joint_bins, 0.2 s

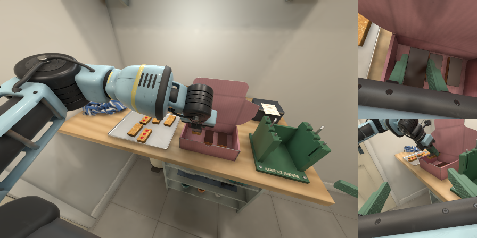R joints 9 46 34 140 123 -55 131, 362 -242 143, 41 91 -7, 91 -41 1, 110. L joints 138 21 -103 103 -114 75 88, 598 53 77, 57 0 -82, 2 -100 1, 36. Torso joints 311. Base. Head 17 39. Camera 225 25 402, 74 22 -63, 29 -96 0

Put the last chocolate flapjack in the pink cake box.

128 128 129 128 128 128 128 255 123 126 120 124 121 120 131 78 128 128 128 128 128 128
